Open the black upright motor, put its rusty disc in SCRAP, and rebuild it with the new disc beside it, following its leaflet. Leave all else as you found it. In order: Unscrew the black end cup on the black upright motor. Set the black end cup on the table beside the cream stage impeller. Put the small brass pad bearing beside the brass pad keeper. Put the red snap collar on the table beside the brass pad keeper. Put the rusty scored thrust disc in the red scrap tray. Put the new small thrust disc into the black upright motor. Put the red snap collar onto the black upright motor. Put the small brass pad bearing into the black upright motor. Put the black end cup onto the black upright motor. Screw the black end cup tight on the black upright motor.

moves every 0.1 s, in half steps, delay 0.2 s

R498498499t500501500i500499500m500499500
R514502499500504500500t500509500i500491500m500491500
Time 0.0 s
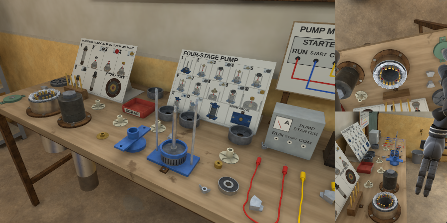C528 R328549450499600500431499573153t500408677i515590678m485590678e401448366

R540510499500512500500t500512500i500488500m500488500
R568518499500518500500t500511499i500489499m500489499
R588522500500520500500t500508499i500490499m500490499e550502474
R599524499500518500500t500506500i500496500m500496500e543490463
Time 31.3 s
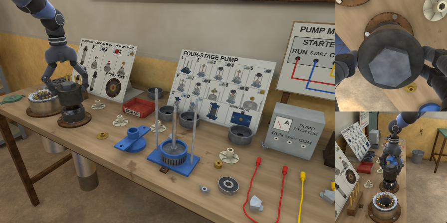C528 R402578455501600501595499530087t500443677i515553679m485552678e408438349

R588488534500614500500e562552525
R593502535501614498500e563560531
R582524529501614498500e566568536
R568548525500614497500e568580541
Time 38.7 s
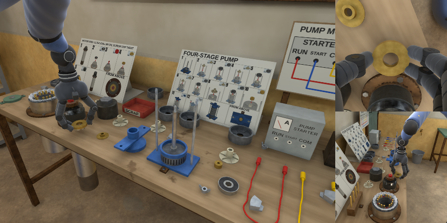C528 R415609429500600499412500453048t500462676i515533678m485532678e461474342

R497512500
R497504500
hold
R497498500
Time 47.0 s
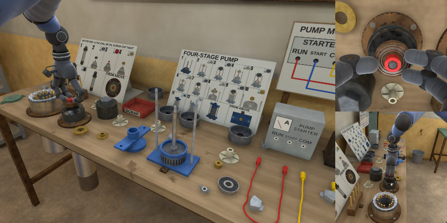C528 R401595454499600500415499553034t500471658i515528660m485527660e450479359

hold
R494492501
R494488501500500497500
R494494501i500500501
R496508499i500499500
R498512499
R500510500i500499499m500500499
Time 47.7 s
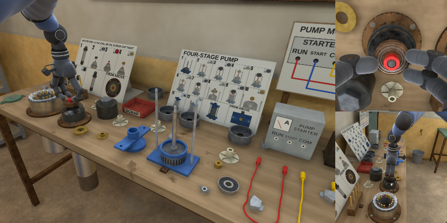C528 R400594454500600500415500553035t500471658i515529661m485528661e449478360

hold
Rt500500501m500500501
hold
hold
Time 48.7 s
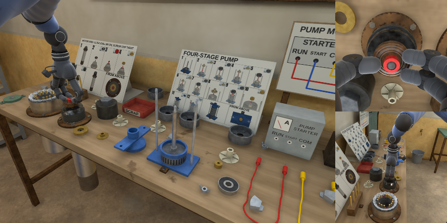C528 R400595454500600500415500553026t500475658i515523659m485523659e449479360

Rt500503501i500496501m500496501
Rt500498501i500496501m500496501
Rt500497500i500496500m500496500
Ri500496500m500496500
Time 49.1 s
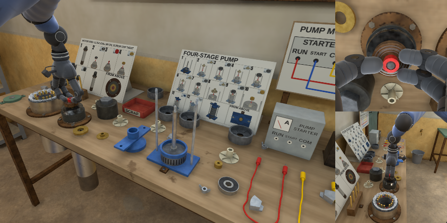C528 R400595454500600500415500553018t500478658i515518660m485519660e449479360

Ri500496501m500496501
R500506497i500496501m500496501
Ri500496501m500496501
Rt500502501i500501501m500501501
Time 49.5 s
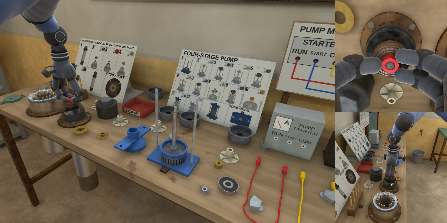C528 R400595454500600500415500553016t500476658i515514659m485514659e449479360

Rt500508498i500497498m500497498
Rt500514494i500492495m500492495
Rt500517491i500487493m500487493
hold
R503502497t500516492i500486493m500486493
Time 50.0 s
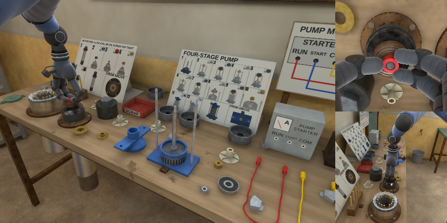C528 R400595454500600500415499553013t500479657i515514659m485513659e449479360

R504500495
R505496494i500485493m500485493
R505492494
R504490495
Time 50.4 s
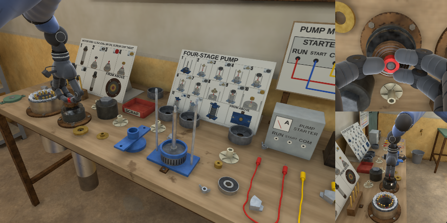C528 R400595454499600501415499553012t500480658i515514660m485514660e450479359

R503488497i500483491m500483491
R503484497
R503480497
R500484497
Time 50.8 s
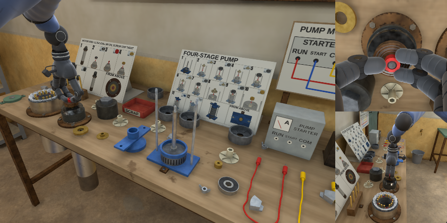C528 R400594454499600500415499553011t500481658i515515661m485514661e450478359

R497480500
R496480502
hold
hold
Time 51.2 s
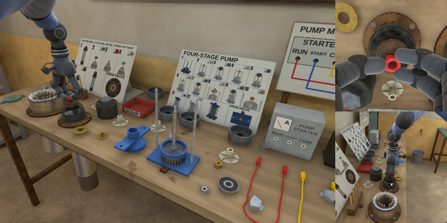C528 R400591454500600500415500553011t500481658i515514661m485514661e449476359

hold
hold
hold
R496498499
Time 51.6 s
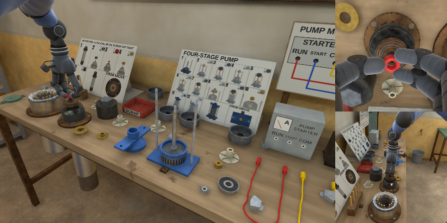C528 R400590454500600500415500553011t500481658i515514661m485514661e448476359

Rt500514493i500484490m500484490
hold
hold
R497486500
R500476497
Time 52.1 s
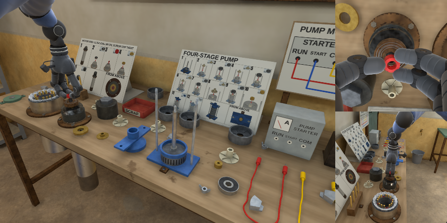C528 R400590454500600500415500553011t500480658i515514661m485514661e448476359

R512480479500498500500e508486478
R530492457500494500500
R548498436500492500500
R559498422499490502500
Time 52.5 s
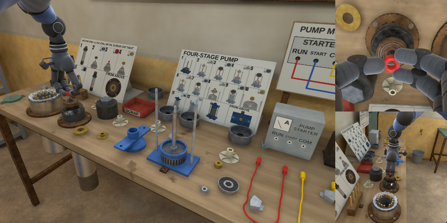C528 R402587451500600500415500552011t500480658i515514661m485514661e451473354

R563498415497488500500e554494420
R563498415498486499500e548490417
R560496418498486499500e543492416
R560498418497488500500e545500415
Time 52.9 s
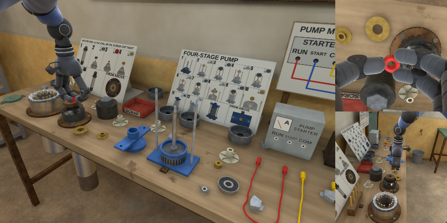C528 R415587435500600500411500545011t500480658i515514661m485513661e462472337

R562504416497488500500e543504414
R560512418500488500500e540510417
R553536430498488499500e541522432
R543560442497488500500t500513493i500484489m500484489e539536457
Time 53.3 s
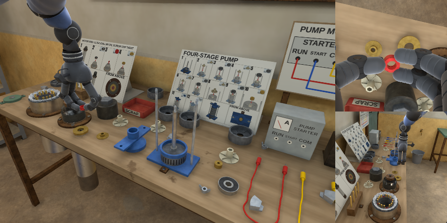C528 R429588418500600500407500536011t500480658i515514661m485513661e471472318

R528584463497492500500e536548485
R514592480498496499500e530554504
R501586493e523552519
R497566497e517542517
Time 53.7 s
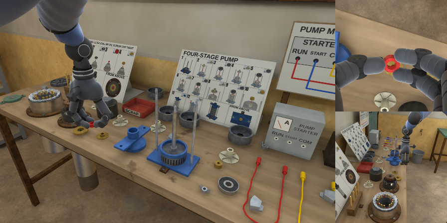C528 R437602408499600500405499530010t500481657i515513660m485513660e479481314

R496544499e513530513
R496532499e511522506
R497518500t500512496
R499510502
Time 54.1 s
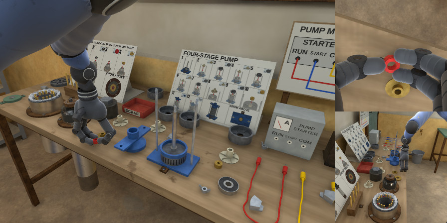C528 R438615407500600499405500530010t500481657i515513660m485513660e481487317

R499502502
R498500499
hold
hold
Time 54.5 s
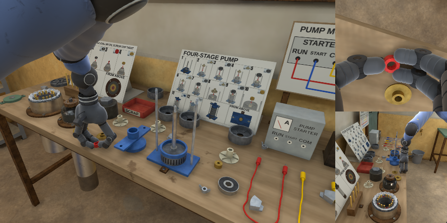C528 R438618407500600499405500530010t500480657i515513660m485513660e481488318

R497498500t500509496i500488492m500488492
R497496500t500503499i500496498m500496498
Rt500499500i500501500m500501500
R497496500t500498500i500502500m500502500
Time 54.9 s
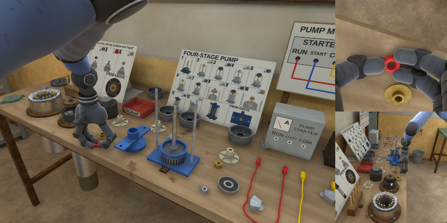C528 R438618407500600500405500530011t500480658i515513660m485513660e481488318

R497494500t500497500i500503500m500503500
R497490500t500496500i500504500m500504500
R497478500t500489501i500514499m500515499
R497464500t500492501m500512499
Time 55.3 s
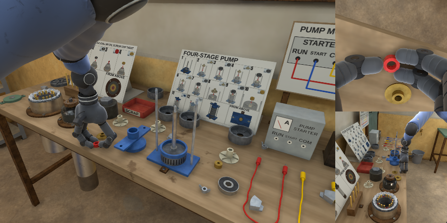C528 R438617407500600500405500530018t500476658i515516660m485516661e481488317

R497444500t500497500i500508500m500508500
R497426500e487462479
R497406503500502500500t500502500e479450475
R494396508500504500500e475446480
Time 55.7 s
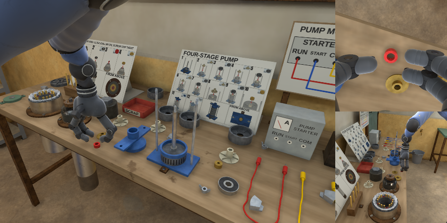C528 R438607407500600500405500530036t500470658i515528660m485528660e479482314

R479398522500508500500e470450499
R466410542500512500500e464458525
R451436563497512500500e461472556
R440462575497512500500e460484576
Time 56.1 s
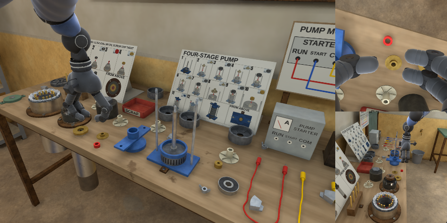C528 R435588410500600501406500534035t500471659i515528660m485528660e475473311

R444484571498510499500e467496574
R457494552501506498500e478502555
R476498526e491504526
R491498508502502501500
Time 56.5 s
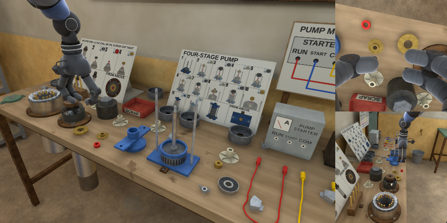C528 R424581425500600499409501541035t500471659i515528660m485528660e465468327

hold
hold
hold
Rt500493507i500507507m500507507
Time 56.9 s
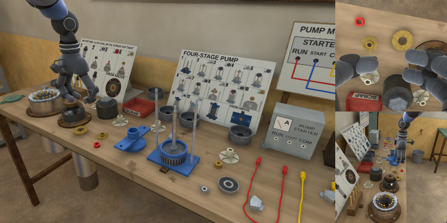C528 R423581426500600500409500542035t500471659i515528660m485528660e465468328

Rt500476517i500526517m500527517
Rt500453519i500548518m500548518
Rt500452511i500552509m500552509
Rt500468502
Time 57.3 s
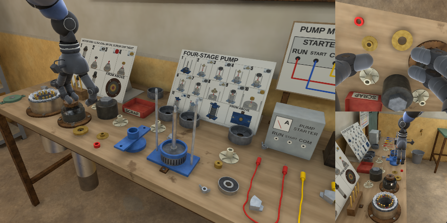C528 R423581426500600500409500542087t500446676i515555678m485555678e465469328

Rt500481497i500516498m500516498
Ri500505499
hold
R495498503t500504500i500496500m500496500
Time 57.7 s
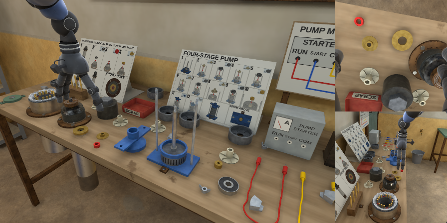C528 R423581426500600500409500542153t500409677i515590678m485590678e465469328

R482498519t500512500i500488500m500488500
R468498539500504500500t500511500i500489500
R453500557498506499500t500510499i500490499m500490499
R443502569498508499500t500507499i500489499m500490499e459506575
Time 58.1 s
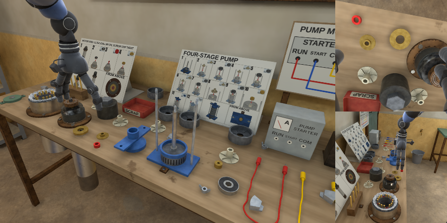C528 R420581430499600500410499543139t500419677i515580679m485580679e463469332

R438502575501508498500t500506500i500489500m500489500e455506577
R440506575501510498500t500506500i500488500m500488500e456512575
R444518571503510500500t500507500i500487500m500488500e462522575
R449534562503508500500t500508500i500488500m500488500
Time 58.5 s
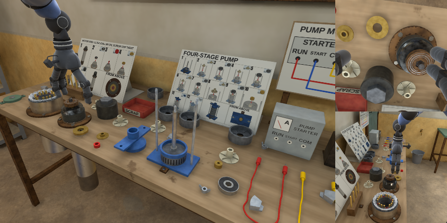C528 R408582444500600499413500548117t500427677i515566678m485567678e453470348

R466542542503506500500t500508500i500488500m500488500
R482542522500504500500t500508500i500488500m500488500
R492532506t500509500i500495500m500495500
R494522501503502500500t500509500i500495500m500495500
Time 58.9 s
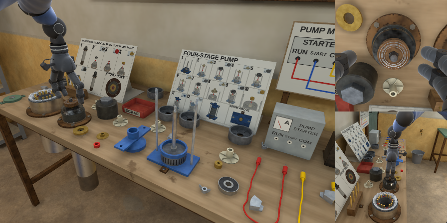C528 R401589453500600499415500553095t500436677i515553678m485554678e448474358

Rt500510500
R498502499t500509500i500498500
Rt500502500i500496500m500496500
Rt500510499i500490499m500490499
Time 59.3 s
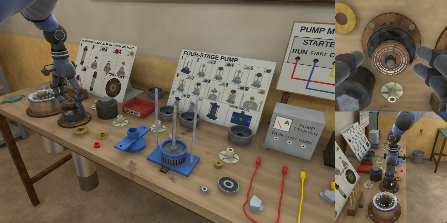C528 R400594454500600500416500554076t500449677i515547678m485547678e449478360

R497498500t500503500i500498500m500498500
Rt500501500i500503500m500503500
R497498500500498500500t500505500i500494500m500494500
R497498500500496500500t500512500i500488500m500488500
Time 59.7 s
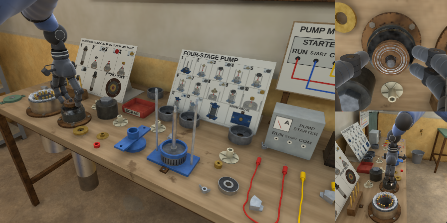C528 R400594454500600500416500554068t500453677i515543678m485544678e449478360

R498498499500496500500t500512500
Rt500512500i500490500m500490500
Rt500506498i500496499m500496499
R497498500t500516495i500488497m500488497
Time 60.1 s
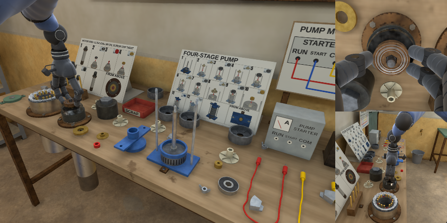C528 R400594454500600500414500552051t500462677i515535678m485535678e449478360

Rt500527491i500480494m500480494
Rt500527491i500479494m500479494
R497494500t500529490i500476493m500477493
R497486500
R497470500
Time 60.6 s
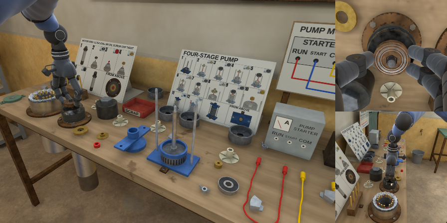C528 R400594454500600500414500552048t500463676i515534678m485534678e449478360

R496456499e485474493
R513450506
R544454516e489476488
R576468524e483470489
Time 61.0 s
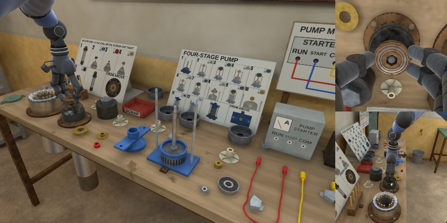C528 R400589454500600500414500552048t500464676i515534678m485534678e448475358

R595482529e484476494
R604490531e495496503
R605494533e502512510
R605496533501502498500e503516515
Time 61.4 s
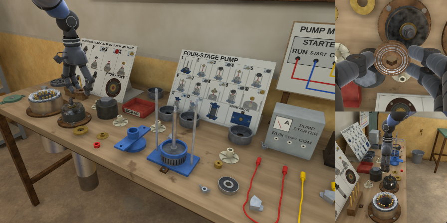C528 R417583459499600500414500551048t500464676i515534678m485534678e445469355

R605496533e499518520
R604494531e498522524
R604494531
R603502533500502497500
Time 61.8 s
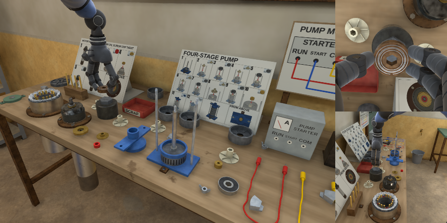C528 R439583467499600500415499552048t500464676i515534678m485534678e445472358

R601514532
R588536529
R569564521
R543578514
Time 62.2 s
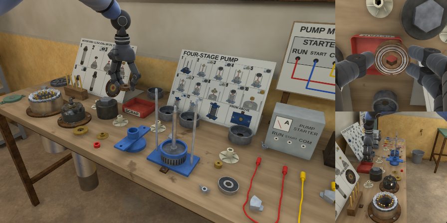C528 R461585474499600499415500553048t500464676i515534678m485534678e444480365

R518574507
R502550501
R496520499
hold
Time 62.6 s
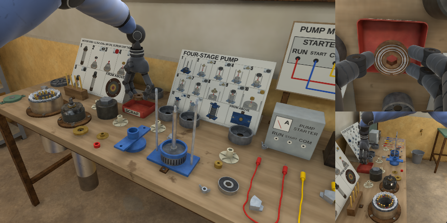C528 R470600477499600499415500553048t500464676i515534678m485534678e448490369

hold
hold
R498506499
R497514497500498500500
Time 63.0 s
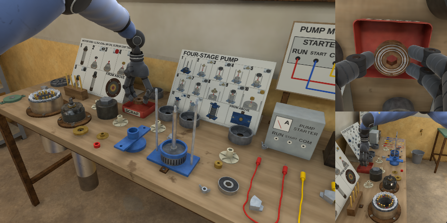C528 R469602477500600499415500553048t500464676i515534678m485534678e448490369

R498524496500496500500
R497528497
R497532497500498500500
R496528499
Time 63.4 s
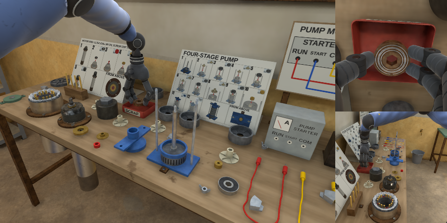C528 R470606476500600499414500552048t500464676i515534678m485534678e450493369

R497520500
R497508500
hold
hold
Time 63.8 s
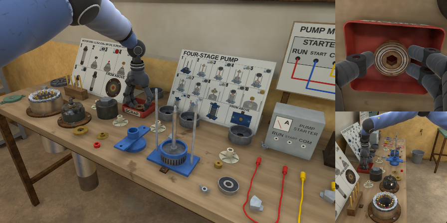C528 R470612476500600499414500551048t500464676i515534678m485534678e451495369

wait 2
R497498500t500514496i500488497m500488497
R497496500t500499500i500499500m500499500
Rt500499500i500501500m500501500
Rt500498500i500503500m500503500
R497494497
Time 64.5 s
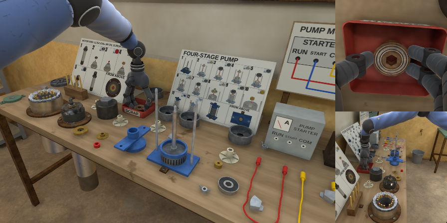C528 R469612476500600500414500551050t500462676i515534678m485534678e451496369

R497490497
R497480500i500501500
R497470500t500501500m500501500
R497458500i500501500m500501500
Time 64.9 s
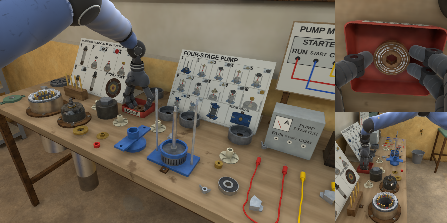C528 R469611476500600500414500551055t500460676i515537678m485537678e451495369

R498444499t500500501m500501500e483476502
R498424499500496500500i500501500e475462502
R497404500500492500500t500499500
R496392502500484500500
